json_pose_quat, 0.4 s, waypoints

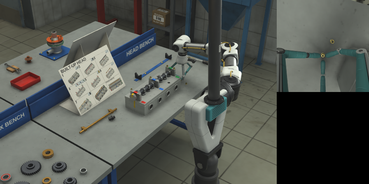R 612 -572 -3, 0 0 -100, 21 98 0, 18, tips 0 -15 167, 14 8 167, -13 8 167. Base. Camera -750 1268 1388, 58 -61 -54, -73 -69 -2
{"arm": {"position": [0.612, -0.572, -0.003], "rotation": [0.000, 0.104, 0.995, 0.002], "gripper": 0.018, "thumb": [0.000, -0.015, 0.167], "index": [0.014, 0.008, 0.167], "middle": [-0.013, 0.008, 0.167]}, "base": [0.000, 0.000, 0.000]}

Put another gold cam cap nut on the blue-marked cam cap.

{"arm": {"position": [0.611, -0.572, -0.018], "rotation": [-0.001, 0.103, 0.995, -0.002]}}
